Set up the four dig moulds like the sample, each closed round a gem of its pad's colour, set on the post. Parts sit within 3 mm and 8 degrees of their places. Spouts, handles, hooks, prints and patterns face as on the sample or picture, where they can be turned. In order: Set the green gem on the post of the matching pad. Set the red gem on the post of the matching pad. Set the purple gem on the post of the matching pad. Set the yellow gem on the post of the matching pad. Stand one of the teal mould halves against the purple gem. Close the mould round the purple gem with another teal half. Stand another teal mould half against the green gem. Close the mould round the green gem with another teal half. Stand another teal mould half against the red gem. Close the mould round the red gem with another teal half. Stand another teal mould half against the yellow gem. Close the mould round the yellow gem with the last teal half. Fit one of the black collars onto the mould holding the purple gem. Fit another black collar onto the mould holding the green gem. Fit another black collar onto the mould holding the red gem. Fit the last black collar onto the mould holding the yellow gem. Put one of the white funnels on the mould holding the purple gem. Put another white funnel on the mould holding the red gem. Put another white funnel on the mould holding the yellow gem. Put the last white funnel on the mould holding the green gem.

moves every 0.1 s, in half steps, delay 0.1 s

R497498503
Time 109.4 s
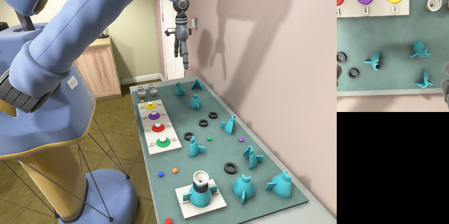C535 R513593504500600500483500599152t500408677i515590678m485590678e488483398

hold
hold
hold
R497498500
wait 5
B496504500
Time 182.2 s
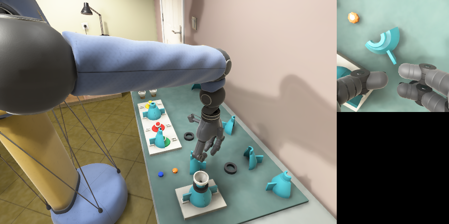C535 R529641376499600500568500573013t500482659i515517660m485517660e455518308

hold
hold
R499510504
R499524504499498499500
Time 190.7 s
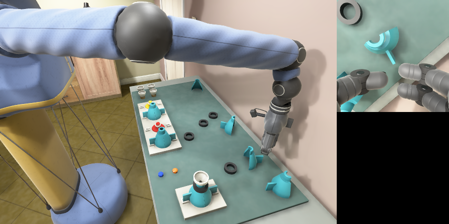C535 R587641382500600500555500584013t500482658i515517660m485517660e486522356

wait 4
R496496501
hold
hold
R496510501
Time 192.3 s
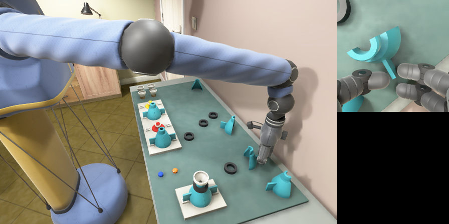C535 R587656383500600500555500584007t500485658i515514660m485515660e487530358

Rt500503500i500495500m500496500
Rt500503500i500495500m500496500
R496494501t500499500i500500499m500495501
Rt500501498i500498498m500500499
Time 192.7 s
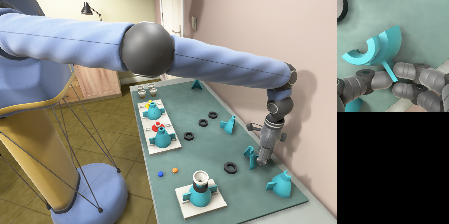C535 R587658383500600500555500584000t500488659i515510661m485510660e487531358

Rt500505496i500495497m500498498
Rt500509495i500492496m500496496
Rt500509495i500491496m500495497
Rt500509494i500490495m500495498
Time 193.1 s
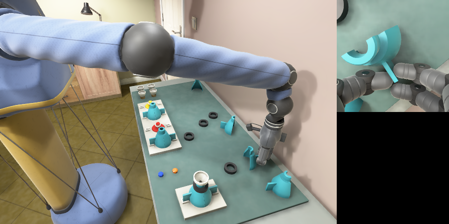C535 R587658383501600500555500584000t500489658i515510660m485507658e487531358

R497494500t500510494
Ri500489494
hold
hold
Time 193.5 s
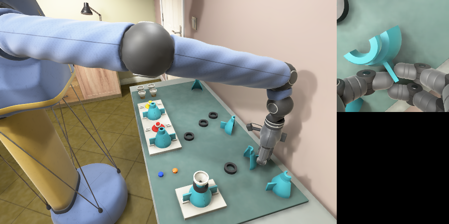C535 R587658382501600500555500584000t500490659i515511661m485504657e486531358

R494478503
R492458506
R478434515
R458426526501498501500
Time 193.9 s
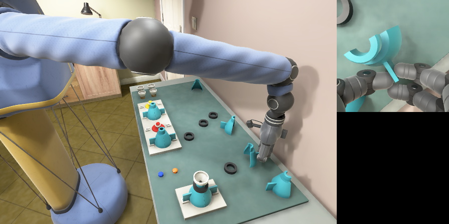C535 R586652383501600500555500584000t500490659i515511661m485504657e486528356

R433432544500494503500e484454462
R412454560500492503500
R397474570500492503500
R391490573501492504500
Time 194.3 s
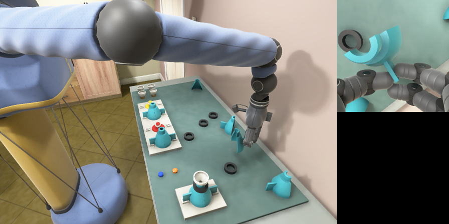C535 R572640393501600500551500586000t500490659i515511661m485504657e481518345

R388498575501490504500
R387498577501490504500e487498476
R385498578503492503500e491496486
R387498577503492503500e496504493
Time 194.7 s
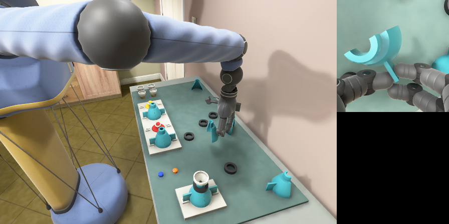C535 R548640409500600501545500589000t500490659i515511661m485504657e476517337

R388498578501490504500e499508496
R387500577501490504500e503510506
R385500578501490504500e507498513
R388498578503490503500e512474525
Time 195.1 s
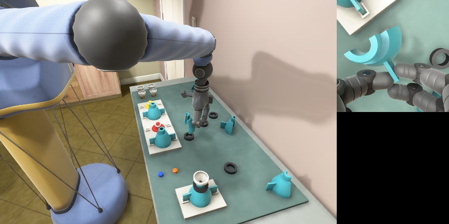C535 R525640425499600501539499592000t500490659i515511661m485504657e476517336

R391504575501492504500e516482529
R395510571500492503500e518506531
R413516561500492503500e517518528
R433526546e516522527
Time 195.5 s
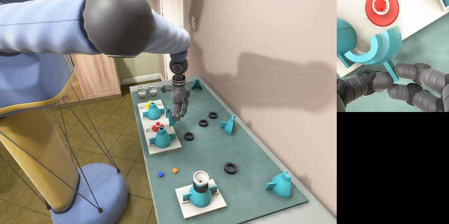C535 R503641440498600502533499594000t500490659i515511661m485504657e479513341

R458526529503498503500
R476524516501498501500
R490512504
hold
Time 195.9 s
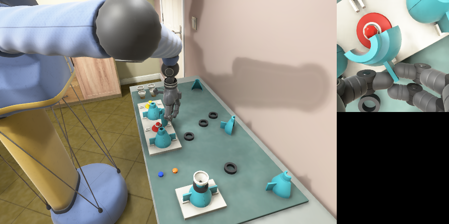C535 R495646445497600502531499595000t500490659i515511661m485504657e481517346

R499498501i500487493m500498499
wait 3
R499498501
hold
R499498501
hold
hold
R493502499500500503500
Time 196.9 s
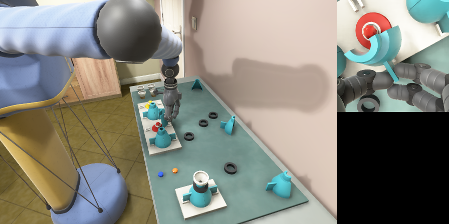C535 R496647445497600502532499595000t500490659i515511661m485503656e481518346

R487506496500502503500
R484508496500502503500
R486508497500502503500
R489508497
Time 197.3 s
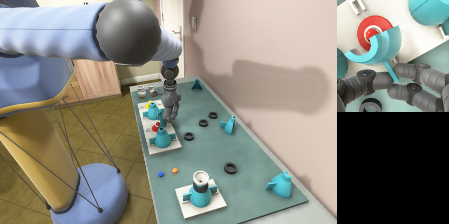C535 R494648444495600503532499595000t500490659i515511661m485503656e481519345

R492508500499500501500
R494508500
R497510503500500500500
R499512501501500496500
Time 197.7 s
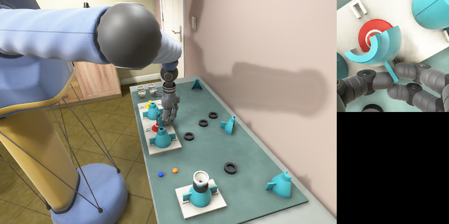C535 R492650444494600502533500595000t500490659i515511661m485503656e481521345

R500514503501500493500
R499508501
hold
R499498501501500499500
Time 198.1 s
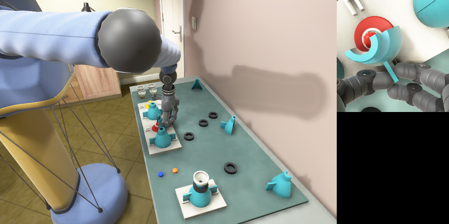C535 R493653444497600503533498594000t500490659i515511661m485503656e481523345

hold
hold
Rt500507496i500490495
Rt500502499i500496499m500499500
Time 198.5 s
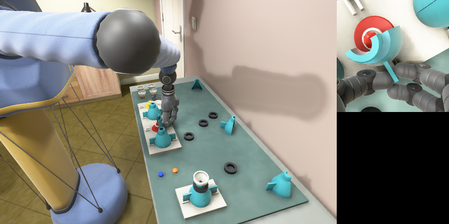C535 R493653444497600504533497594000t500490659i515511661m485503656e481523344

Rt500499500i500501500m500501500
Rt500498500i500502500m500502500
Rt500496500i500504500m500504500
Rt500495500i500505500m500505500
Rm500508502
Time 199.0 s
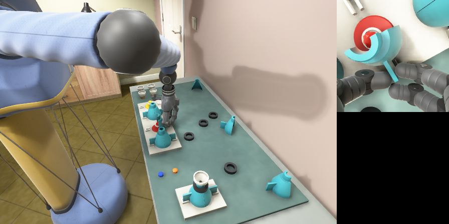C535 R493653444497600504533497594000t500487659i515513661m485506657e481523344

Ri500502500m500507503
Ri500500499m500506503
hold
hold
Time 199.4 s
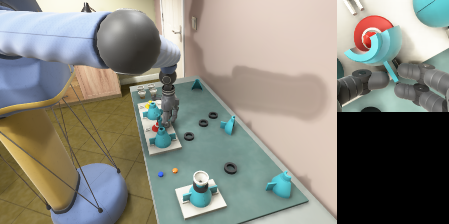C535 R493653444497600504533497594008t500484659i515515660m485514660e481523344

hold
R499480501t500498500i500502500m500503500
R500462500e496478493
R506440491500492500500m500502500e491460489
R518430478499478499500
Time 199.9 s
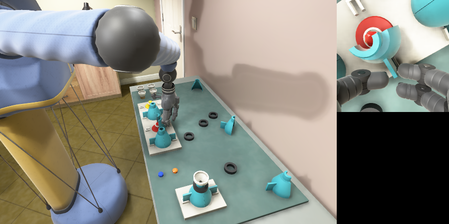C535 R493650444498600504533497594011t500482658i515516660m485516660e480520344

R542440457500456497500
R561464437501438499500
R569486425501430499500e472476459
R569494425500430497500e477480466
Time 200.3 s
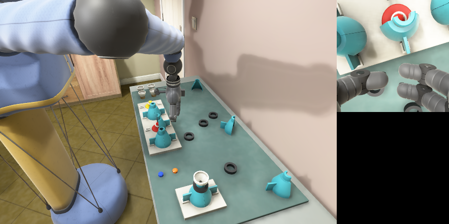C535 R501639435498600503504497600013t500482658i515517660m485517660e476512336

R571496427499428496500e481484473
R569496425499426496500
R569496425500426497500
R571496424500426497500
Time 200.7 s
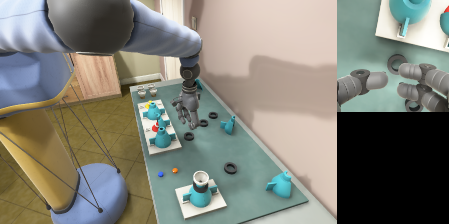C535 R517639419498600503453496588013t500482659i515517660m485517660e471508330

R574496424499424496500e493484493
R572496425499424496500e496480499
R571494427499426496500e497484500
R571496424499426496500e500490503
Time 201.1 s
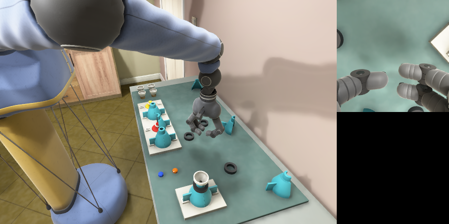C535 R532639402498600502414497550013t500482659i515517660m485517660e469504328

R574496424499424496500e504488510
R572496422500424497500e509488517
R574496421500422497500e512492520
R575494420499422496500e516492527
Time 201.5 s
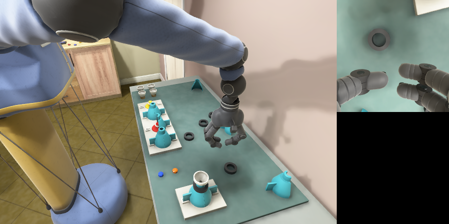C535 R548639385498600502400498497013t500482659i515517660m485517660e469501329

R575494422499422496500e520490536
R574494424499422496500
R569494428499426496500e525512538
R563496435499434496500e523532528
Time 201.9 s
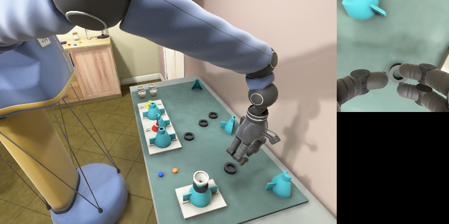C535 R565639368498600501418499443013t500482659i515517660m485517660e473498336

R550500445497446497500e522544524
R539504457497456497500e520544522
R528508471497468497500e517542520
R515510481499480499500e513542513
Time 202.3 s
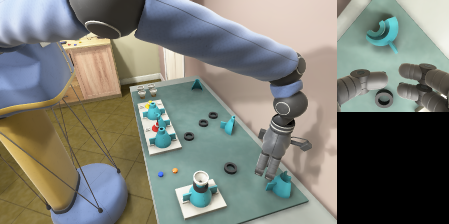C535 R576639355499600501448500415013t500482659i515517660m485517660e477504340

R506510491499490499500
hold
R499498501
hold
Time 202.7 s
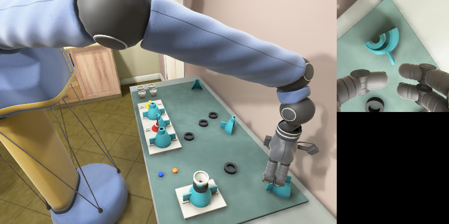C535 R579642352500600500456500410013t500482659i515517660m485517660e478508341

hold
R497510503e509532508
R497526503e509548506
R497540503500502500500e509562503
R499546501e510566507
